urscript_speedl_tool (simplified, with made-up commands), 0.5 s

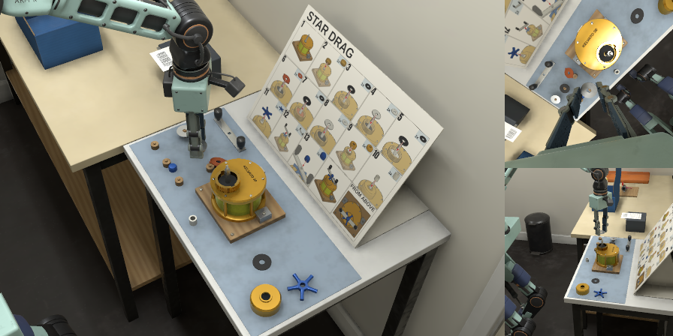R -97 931 865, 0 100 1, -5 1 -100, 36. Base. Camera 1857, 1 76 65, 100 -1 0

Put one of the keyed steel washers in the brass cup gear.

speedl(in_tool([0.114, 0.100, -0.053, -0.01, 0.00, 0.50]), a=5)
rq_move(197)
set_base([0.000, 0.000, 0.000])
